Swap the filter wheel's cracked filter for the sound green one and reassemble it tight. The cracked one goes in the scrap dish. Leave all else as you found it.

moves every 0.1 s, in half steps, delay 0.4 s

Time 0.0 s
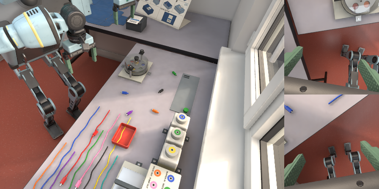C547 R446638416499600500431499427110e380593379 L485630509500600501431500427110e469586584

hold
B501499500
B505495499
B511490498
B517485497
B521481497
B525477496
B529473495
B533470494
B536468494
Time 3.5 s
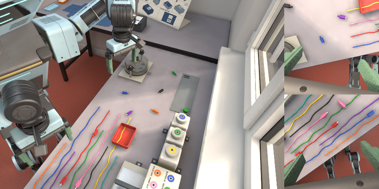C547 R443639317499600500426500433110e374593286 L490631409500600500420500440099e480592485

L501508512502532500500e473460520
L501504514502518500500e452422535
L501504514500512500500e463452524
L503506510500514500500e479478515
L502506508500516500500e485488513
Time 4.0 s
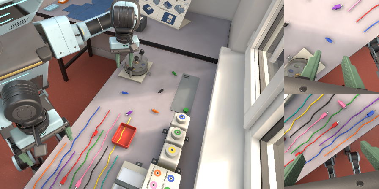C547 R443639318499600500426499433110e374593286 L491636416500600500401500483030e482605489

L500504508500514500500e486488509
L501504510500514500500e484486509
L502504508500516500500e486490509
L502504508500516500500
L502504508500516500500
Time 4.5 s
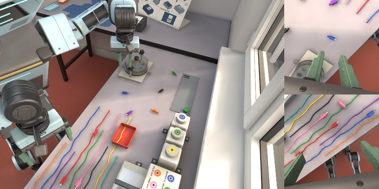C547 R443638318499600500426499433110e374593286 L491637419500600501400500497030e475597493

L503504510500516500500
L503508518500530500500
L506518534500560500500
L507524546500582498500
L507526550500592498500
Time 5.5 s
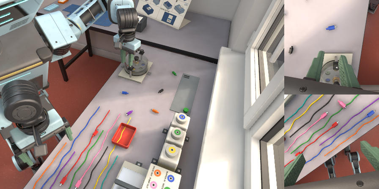C547 R443638318499600500426500433110e374593286 L493644432500600500429500570030e461596503

L508538544500598498500e469518520
L506538542500592500500e475526517
L506534532500572500500e483524513
L503524520500548500500e488516507
L500512508500526500500
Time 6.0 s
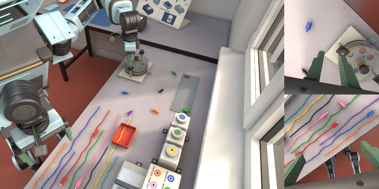C547 R443638318499600500426500433110e374593286 L496653445500600500510500600030e451599509

hold
hold
L500500500
L500502500500502500500
L500512498500508500500
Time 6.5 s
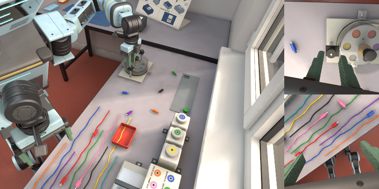C547 R443639318499600500426500433110e374593286 L497659451500600500556501583030e448603511

L500520498500516500500
L502522498500520500500
L502520498500518498500
L500516500500512500500
L500510500500504500500
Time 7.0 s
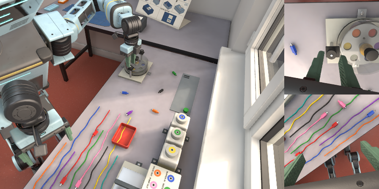C547 R443638318499600500426499433110e374593286 L497662451500600500561501579030e449603511

L500506500
hold
hold
L500500500500500500470
hold
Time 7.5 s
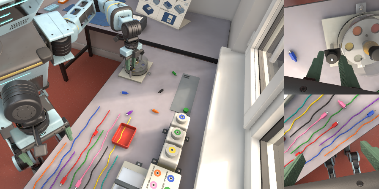C547 R443638318499600500426499433110e374593286 L497665450500600500568500573030e449603511

hold
hold
hold
hold
L500500500500450500500
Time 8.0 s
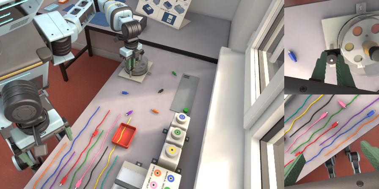C547 R443638318499600500426499433110e374593286 L497665451500600500568500574018e449603511

L500500500500400500500e502494498
L500500500500382500500
L500500500500382500500
L500500500500384500500e500490498
L500500498500382500500
L500500498500382500500
L500500498498380500500e498486496
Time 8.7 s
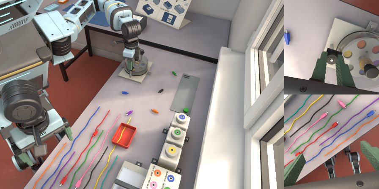C547 R443638318499600500426499433110e374593286 L497665451500600500505500600018e449600510

L500500498498382500500
L500500498498382500500e498490498
L500500498498382500500
L500500498498384500500e500488496
L500500498498380500500
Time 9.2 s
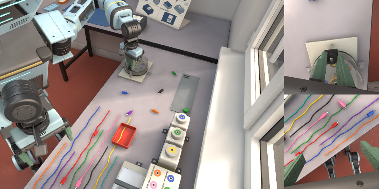C547 R443639318499600500426499433110e374593286 L497665451500600500413500549018e449597509

L500500498498380500500
L502500498498382500500e500486494
L502500498498382500500
L502500498498382500500e500486494
L502500498498382500500
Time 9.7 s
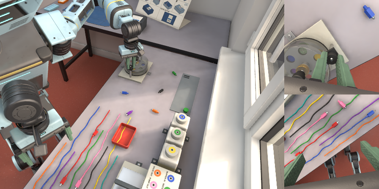C547 R443638318499600500426499433110e374593286 L497665451500600500418500443018e449592508

L502500500498382500500
L502500500498384498500e498482492
L502500500500382498500
L502500500500382500500
L502500500500380500500e497478490
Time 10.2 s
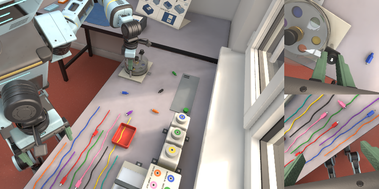C547 R443638318499600500426499433110e374593286 L497665451499600500515500401018e449587506

L502500500500382498500
L502500500500382498500
L500500500500390500500e497474488
L500500500500432500500
L500500500500476500500
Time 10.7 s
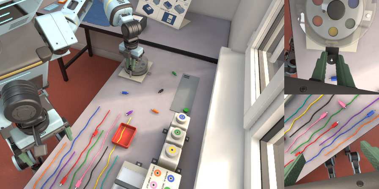C547 R443639318499600500426499433110e374593286 L497665450500600500595500470018e448581503

hold
hold
L500500500500550500511
L500500500500598500500
L500500500500614500500e499530518
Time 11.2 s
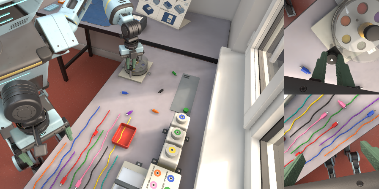C547 R443638318499600500426499433110e374593286 L497665450500600500594500533018e448578501

L500500500500616500500
L500500500500616500500
L500500500500618500500e501526512
L500502500500618500500
L500500500500618500500
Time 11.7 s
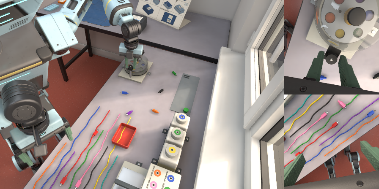C547 R443639318499600500426500433110e374593286 L497665450500600500594500466029e448583504

L500500500500618500500e501522510
L500500500500616500500
L500500500500616500500
L500500500502618498500e500520508
L500500500500616498500
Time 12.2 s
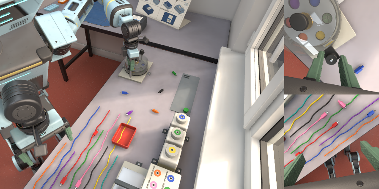C547 R443638318499600500426500433110e374593286 L497665450500600500511500401029e448589507

L500500500500616500500
L500500500502618500500e504518504
L500500500502616500500
L500500500500616500500
L500500500500616500500e500516504
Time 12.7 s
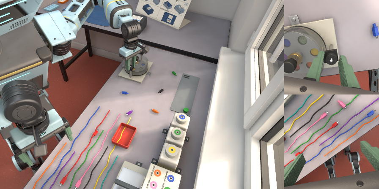C547 R443638318499600500426500433110e374593286 L497665451500600500416500445029e448594509

L500500500500616500500
L500500500500618500500e502518504
L500500500500616500500
L500500500500616500500
L500500500500616498500e500514502
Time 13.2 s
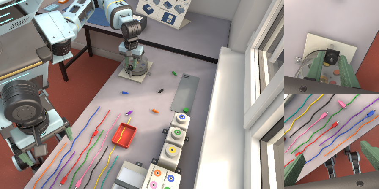C547 R443639318499600500426499433110e374593286 L497665450500600500413500550029e449598510

L500500500500618498500
L500500500500616500500e502514502
L500500500502600500471
L500500500500520500500
L500500500500432500500e500496500
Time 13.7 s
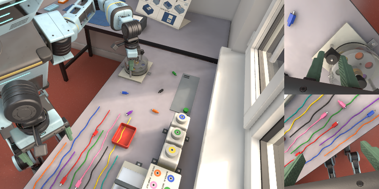C547 R443639318499600500426500433110e374593286 L497665450500600500506500600029e449602511

L500500500500392500500
L500500500500382500500
L500500498500382500500e500490498
L500500498498382500500
L500500498498384500500
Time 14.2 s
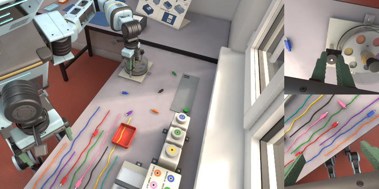C547 R443638318499600500426500433110e374593286 L497665451500600500522500597018e449602510

L500500498500384500500e498490500
L500500498500384500500
L500500498498384500500
L500500498498382500500e498486496
L500500498498384500500
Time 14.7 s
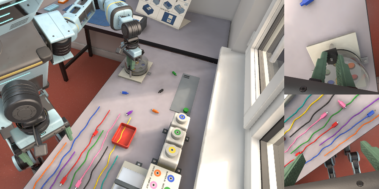C547 R443638318499600500426499433110e374593286 L497665451500600500423500564018e449598510

L500500498500384500500e500486496
L500500498500382500500
L502500498500382500500
L502500498500384500500e500486496
L502500498500382498500
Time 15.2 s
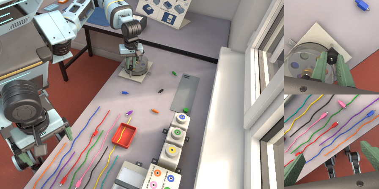C547 R443638318499600500426499433110e374593286 L497665451500600500408500460018e449594508

L502500500500382498500
L502500500500382500500e498482494
L502500500500384500500
L502500500500382500500
L502500500500382498500e497478490
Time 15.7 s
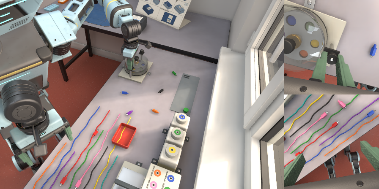C547 R443638318499600500426499433110e374593286 L497665451500600500495500400018e448589506

L502500500500382500500
L502500500500384500500
L502500500500382500500e499474488
L500500500500390500500
L500500500500434500500
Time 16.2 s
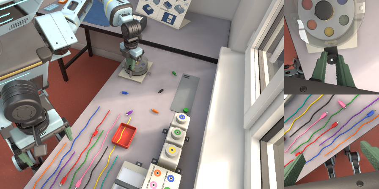C547 R443639318499600500426499433110e374593286 L497665450500600500587500450018e448583504

L500500500500476500500
hold
hold
L500500500500550500511
L500500500500600500500e499528518
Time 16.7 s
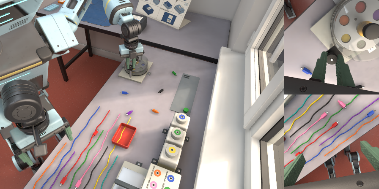C547 R443638318499600500426499433110e374593286 L497665450500600500595500532018e448578501

L500500500500616500500
L500500500500616500500
L500500500500618500500e499526514
L500500500500618500500
L500502500500618500500
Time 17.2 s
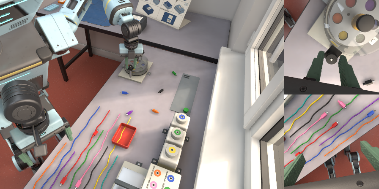C547 R443638318499600500426500433110e374593286 L497665450500600500599500487029e448582503

L500500500500616500500e503524510
L500500500502616500500
L500500500500616500500
L500500500500618500500e500522508
L500500500500618498500
